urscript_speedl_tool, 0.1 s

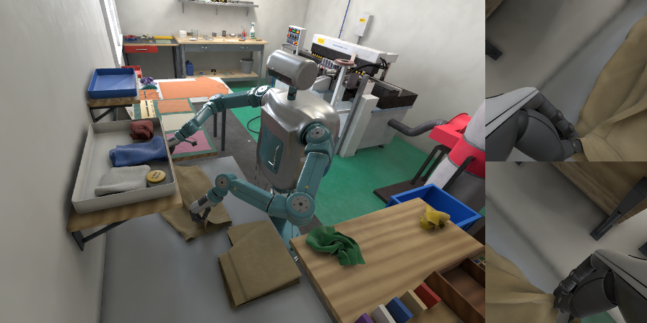R -365 747 982, -31 93 -21, -77 -37 -52, 0, tips 15 41 124, 22 53 126, 5 40 122. L -119 772 621, 1 100 0, 93 -1 37, 0, tips 16 -34 123, 21 -44 123, 5 -42 123. Base. Camera 860, 4 59 80, 100 -7 0

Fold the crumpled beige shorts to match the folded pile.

speedl(in_tool([-0.016, 0.068, 0.142, 0.01, -0.06, 0.17]), a=5) # right
rq_move(254) # right
set_thumb([0.000, 0.000, 0.000]) # right
set_index([0.000, 0.000, 0.000]) # right
set_middle([0.000, 0.000, 0.000]) # right
speedl(in_tool([-0.002, -0.074, 0.056, -0.03, 0.01, -0.39]), a=5) # left
rq_move(255) # left
set_thumb([0.000, 0.000, 0.000]) # left
set_index([0.000, 0.000, 0.000]) # left
set_middle([0.000, 0.000, 0.000]) # left
set_base([0.000, 0.000, 0.00])
